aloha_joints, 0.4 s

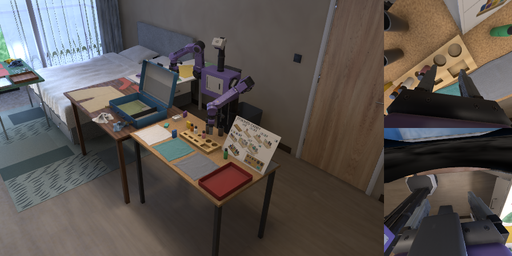R joints 167 -18 -74 136 40 -69 -66, 179 -485 1111, 0 0 -100, 0 -100 0, 94. L joints 134 41 25 97 -37 -70 -5, 525 311 968, -1 0 -100, 78 62 -1, 53. Torso joints 778. Base. Camera 2105 1611 2207, -62 -59 -51, -69 72 1
[2.343, 0.715, 0.444, 1.685, -0.648, -1.225, -0.082, 0.56, 2.909, -0.308, -1.297, 2.376, 0.694, -1.210, -1.156, 1.00, 0.778, 0.000, 0.000, 0.000]

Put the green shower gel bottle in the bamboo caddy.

[2.271, 0.874, 0.506, 1.523, -0.694, -1.358, -0.531, 0.60, 2.908, -0.305, -1.296, 2.376, 0.693, -1.206, -1.158, 1.00, 0.779, 0.000, 0.000, 0.000]
